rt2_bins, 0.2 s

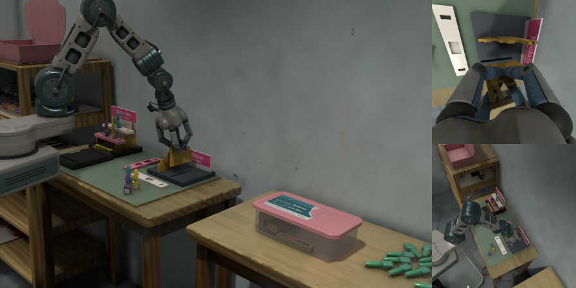R 570 -242 134, 33 -8 -94, 48 -84 24, 9, tips 0 -14 157, 14 0 157, 0 14 157, -14 0 157. Camera -843 -1136 635, 85 45 -28, 48 -88 4

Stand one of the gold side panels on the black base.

0 126 133 155 127 130 133 255 128 128 128 128 128 128 128 128 128 128 128 128
